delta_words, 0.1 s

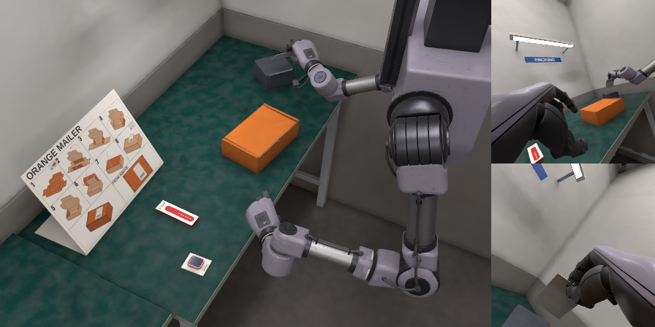R 155 1131 1682, -34 53 78, -21 -84 49, 0, tips 15 42 123, 21 54 125, 5 53 124, -12 42 56, -28 39 51. L 62 1183 1001, 7 69 72, 42 63 -65, 32, tips 15 -14 125, 23 -79 126, 5 -44 75, -11 -40 66, -27 -37 59. Base. Camera 2112, 0 71 70, 100 0 0

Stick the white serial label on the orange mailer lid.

R right 0 tipaway 0 open 1t501507498i500495498m500497498r500500500l500500500 L right 0 open 1i500500500m500500500r500500500l500500500 B500500500
